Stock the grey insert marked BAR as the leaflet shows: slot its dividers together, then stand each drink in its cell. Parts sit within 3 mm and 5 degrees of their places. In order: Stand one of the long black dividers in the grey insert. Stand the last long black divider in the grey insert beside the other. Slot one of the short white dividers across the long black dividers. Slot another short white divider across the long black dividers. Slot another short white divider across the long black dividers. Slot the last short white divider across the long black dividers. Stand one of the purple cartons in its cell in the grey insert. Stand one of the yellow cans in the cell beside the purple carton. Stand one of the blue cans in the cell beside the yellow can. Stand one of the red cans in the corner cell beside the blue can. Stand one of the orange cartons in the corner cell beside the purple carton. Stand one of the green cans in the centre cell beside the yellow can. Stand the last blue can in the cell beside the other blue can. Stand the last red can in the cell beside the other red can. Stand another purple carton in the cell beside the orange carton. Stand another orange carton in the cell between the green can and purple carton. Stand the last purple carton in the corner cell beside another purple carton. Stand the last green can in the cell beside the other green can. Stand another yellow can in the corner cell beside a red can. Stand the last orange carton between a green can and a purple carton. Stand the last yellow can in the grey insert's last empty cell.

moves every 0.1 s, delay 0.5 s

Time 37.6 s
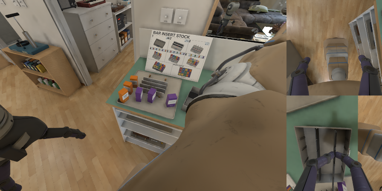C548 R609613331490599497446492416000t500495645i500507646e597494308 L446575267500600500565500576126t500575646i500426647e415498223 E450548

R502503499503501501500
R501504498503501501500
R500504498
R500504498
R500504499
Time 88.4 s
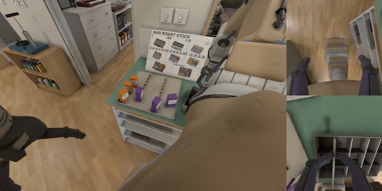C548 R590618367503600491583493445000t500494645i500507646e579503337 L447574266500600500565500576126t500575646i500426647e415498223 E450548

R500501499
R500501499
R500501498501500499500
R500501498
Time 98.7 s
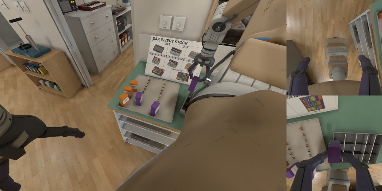C548 R577604374500600500584500445029t500477646i500523646e580495329 L446575267500600500565500576126t500575646i500426647e414500224 E450548

B447488499
B443487499
B442486499
B444487499
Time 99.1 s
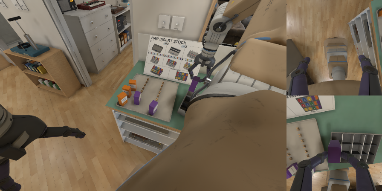C548 R578604373500600500583499445029t500477646i500523646e582495328 L447575266500600500565500576126t500575646i500426647e416499223 E450548

R499498499 B452489499
B463491499
B475494500
hold
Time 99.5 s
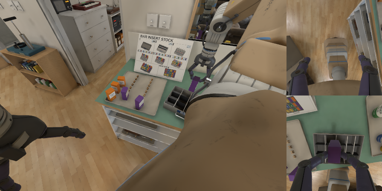C548 R577603374500600500583500445029t500477646i500523646e580495329 L446574267500600500565500576126t500575646i500426647e414499224 E450548

hold
hold
hold
hold
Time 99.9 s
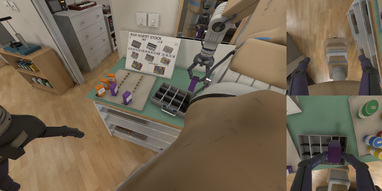C548 R576604374500600500583500445029t500477646i500523646e579495330 L445574267500600500565500576126t500575646i500426647e413500225 E450548

hold
hold
hold
hold
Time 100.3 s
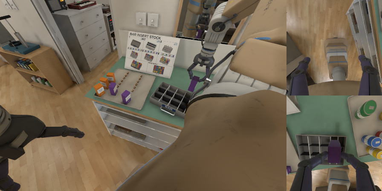C548 R577604374500600500583499445029t500477646i500523646e581495329 L446575267500600500565500576126t500575646i500426647e415500224 E450548

hold
R500502498
R499508498
R499515499500499500500
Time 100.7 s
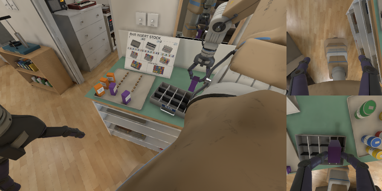C548 R577604374500600500583500445029t500477646i500523646e580495329 L446575267500600500565500576126t500575646i500426647e414499224 E450548

R499520499
R499518499
R500512498
R500504498
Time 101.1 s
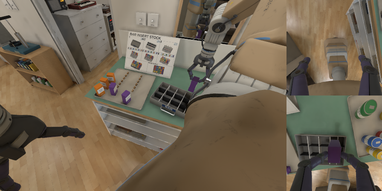C548 R576606374500600500583500445029t500477646i500523646e581496330 L446574267500600500565500576126t500575646i500426647e414499224 E450548

R500499498
hold
hold
hold
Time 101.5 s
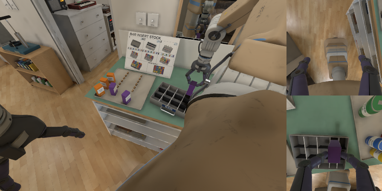C548 R576614374500600499584500446029t500477646i500523646e581501334 L446574267500600500565500576126t500575646i500426647e414499224 E450548

hold
hold
hold
hold
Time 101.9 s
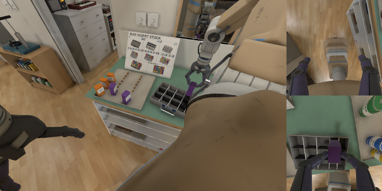C548 R576614374500600500584500446029t500477646i500523646e582502334 L446574267500600500565500576126t500575646i500426647e414499224 E450548

R500502498
R500506498501501500500
R500508499
R500508499
R500508498
R500508498
R501509498
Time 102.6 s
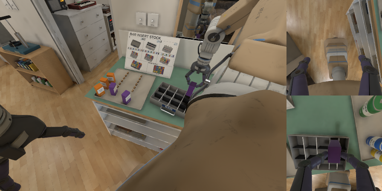C548 R576615374500600500584500445029t500477646i500523646e582503335 L446575267500600500565500576126t500575646i500426647e414499224 E450548

R501511498
R500512499
R500513500
R500510499
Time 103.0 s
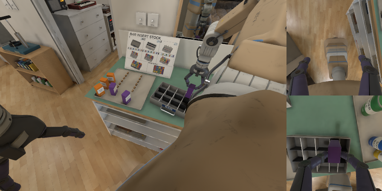C548 R576620374500600500583500445029t500477646i500523646e582506336 L446574267500600500565500576126t500575646i500426647e414499224 E450548

R500507498
hold
hold
hold
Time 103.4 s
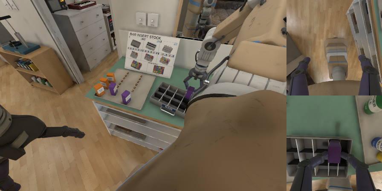C548 R576626374500600500583500445029t500477646i500523646e583511338 L446574267500600500565500576126t500575646i500426647e414499224 E450548

R500498499
hold
hold
hold
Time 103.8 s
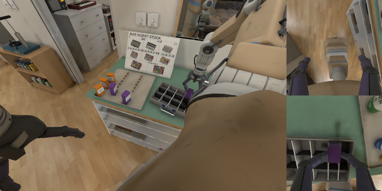C548 R576629374500600500583500445029t500477646i500523646e583513339 L446574267500600500565500576126t500575646i500426647e414499224 E450548

R500501498
R500504498t500507498i500491498
Rt500502499i500497499
Rt500499500i500501500
R500499498500499500500t500496500i500503500
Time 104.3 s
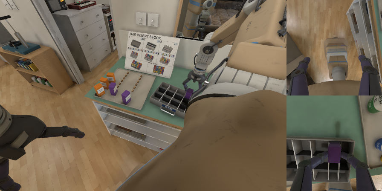C548 R576629374500600500583500445029t500477646i500523646e583513339 L446574267500600500565500576126t500575646i500426647e414499224 E450548

Rt500495500i500504500
hold
hold
R501498499t500499500
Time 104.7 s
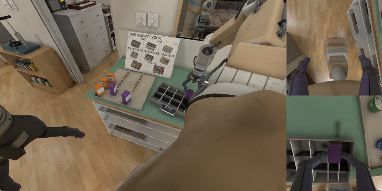C548 R576630374500600500583500445031t500476646i500524646e584514340 L446575267500600500565500576126t500575646i500426647e414499224 E450548

R501497499
R500491498
R501483497t500494500i500507500
R509474490t500487500i500513500
R518469481499499501500
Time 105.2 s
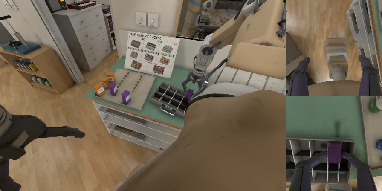C548 R576630374500600500584500446040t500471646i500528646e584514340 L446575267500600500565500576126t500575646i500426647e414499224 E450548

R531473469497498502500
R541481460496497502500
R545491456496497502500
R547496454496497502500
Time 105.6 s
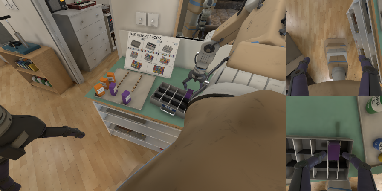C548 R578624372500600500584500446051t500466646i500533646e583508337 L446575267500600500565500576126t500575646i500426647e414499224 E450548

R546498454496497502500
R546499454496497502500
R543501458496497502500
R537504462496497501500
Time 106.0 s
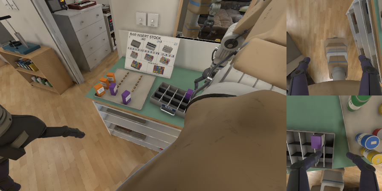C548 R593616357497600496586500449065t500458646i500540646e587498327 L446575267500600500565500576126t500575646i500426647e414500224 E450548

R525507474
R514507485499499500500
R506504493
hold
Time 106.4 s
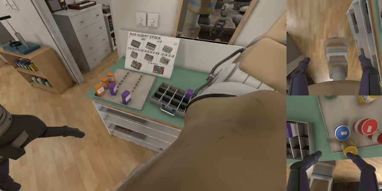C548 R613617338494599490588501453066t500458646i500541646e592498321 L446575267500600500565500576126t500575646i500426647e414500224 E450548

hold
R500498498
hold
hold
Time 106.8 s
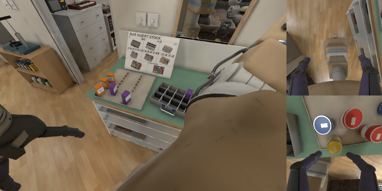C548 R620620330493599488589501455066t500458646i500541646e595502320 L446575267500600500565500576126t500575646i500426647e414500224 E450548

hold
R499507500
R499516501499501500500
R499519501
R500518500
R500513498
R500508498t500506500i500494500
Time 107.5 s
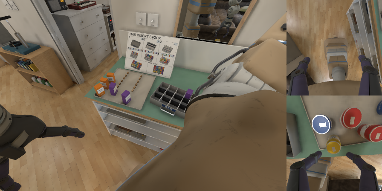C548 R620620330494599488589500455066t500458646i500541646e596503321 L446575267500600500565500576126t500575646i500426647e414500224 E450548

R500503499t500512500i500488500
Rt500505500i500496500
Rt500504499i500493499
Rt500507499i500489498
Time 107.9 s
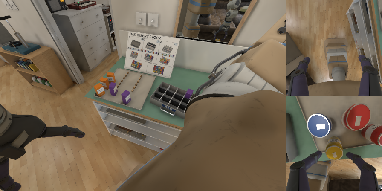C548 R620629331493599487589500454066t500458646i500541646e597509324 L446575267500600500565500576126t500575646i500426647e414500224 E450548

Rt500512497i500482496
R500497498t500511498
R500491498t500513497i500482496
R500482499
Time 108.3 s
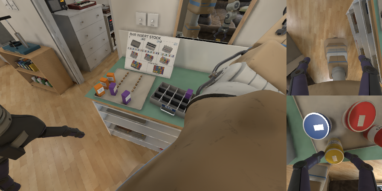C548 R620630331494599487589500454052t500466646i500534646e598511324 L446575267500600500565500576126t500575646i500426647e414500224 E450548

R500468499
R499455499
R496446502500502500500e484463483
R490446507500505501500
R475462521500514501500
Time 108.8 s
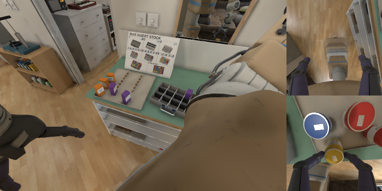C548 R620628331494599487589500454048t500467646i500531646e597508323 L446574267500600500565500576126t500575646i500426647e414500224 E450548

R461482536500522501500
R453494543500525501500
R453498542500525501500
R452498542500526500500
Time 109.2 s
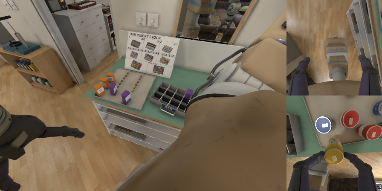C548 R618609332494599488588499452048t500467646i500531646e590492316 L446575267500600500565500576126t500575646i500426647e414500224 E450548

R453498542500526500500
R452498542501526501500
R453498541501525501500
R456501539501524500500
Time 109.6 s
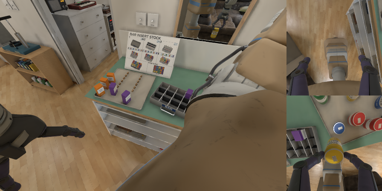C548 R601602348490599490569500427048t500467646i500531646e586490319 L446575267500600500565500576126t500575646i500426647e414500224 E450548

R461504534501521500500
R472506524501515501500
R485506512501508501500
R494503504501504500500
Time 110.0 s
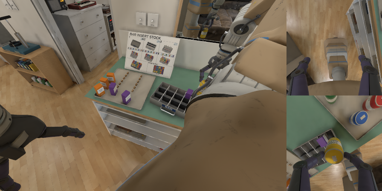C548 R581602367487599494536499407048t500467646i500531646e583494326 L446575267500600500565500576126t500575646i500426647e414499224 E450548

hold
hold
hold
hold
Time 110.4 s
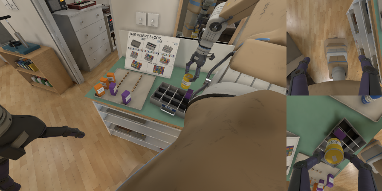C548 R566605380486599498510499400048t500467646i500531646e581501334 L446575267500600500565500576126t500575646i500426647e414499224 E450548

hold
hold
R501502497500499501500
R502507497
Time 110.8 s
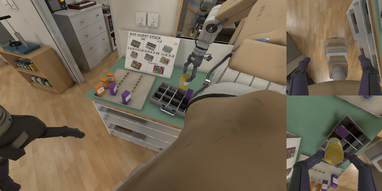C548 R565606381486599499507500400048t500467646i500531646e581501334 L446574267500600500565500576126t500575646i500426647e414499224 E450548

R502513498
R501518498
R500519498500500500500
R500519498
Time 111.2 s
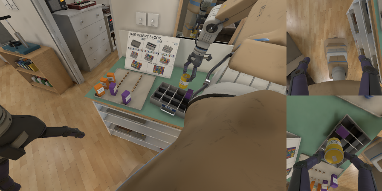C548 R565606381486599499508500400048t500467646i500531646e581502334 L446575267500600500565500576126t500575646i500426647e414499224 E450548

R500519498
R500518498
R500517498
R500516499
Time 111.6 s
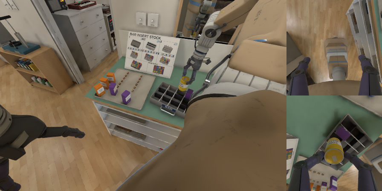C548 R566613381485599498508499400048t500467646i500531646e582507337 L446575267500600500565500576126t500575646i500426647e414499224 E450548

R501515498
R500511498
R500505498
hold
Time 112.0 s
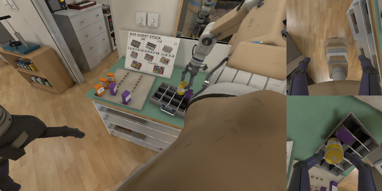C548 R566622381485599498508499400048t500467646i500531646e583513340 L446574267500600500565500576126t500575646i500426647e414499224 E450548

hold
hold
hold
hold
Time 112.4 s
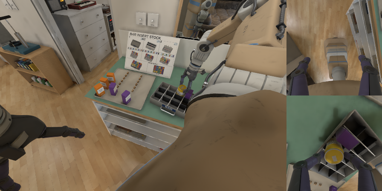C548 R566629381485599498508499400048t500467646i500531646e583518341 L446574267500600500565500576126t500575646i500426647e414499224 E450548

R501501499
R501503499500500501500t500510498i500486497
R500502498t500503499i500495499
R500499498t500499500i500501500
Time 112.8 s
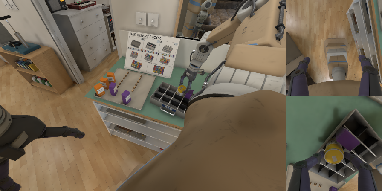C548 R566629381485599498508499400048t500467646i500531646e583518341 L446574267500600500565500576126t500575646i500426647e414499224 E450548

Rt500497500i500503500
Rt500496500i500505500
hold
hold
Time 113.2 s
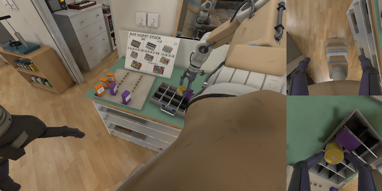C548 R566631381484599498508499400048t500467646i500531646e584520342 L446575267500600500565500576126t500575646i500426647e414499224 E450548

Ri500502500
R500497498
R500490498
R502482498t500496500i500504500
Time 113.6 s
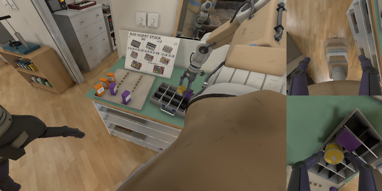C548 R566631381484599498508499400057t500463646i500536646e584520342 L446575267500600500565500576126t500575646i500426647e414499224 E450548

R509473493500500499500
R519468487
R535473478500500497500
R549482470500501496500
R556490467500501496500
